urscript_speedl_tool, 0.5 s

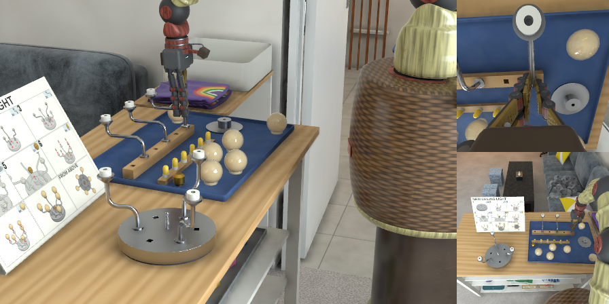R -125 660 2020, 6 100 -2, 37 0 93, 8. Base. Camera 1602, 0 36 93, 100 0 0

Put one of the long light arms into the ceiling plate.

speedl(in_tool([-0.016, -0.026, -0.161, -0.02, 0.01, -0.27]), a=5)
rq_move(255)
set_base([0.000, 0.000, 0.000])
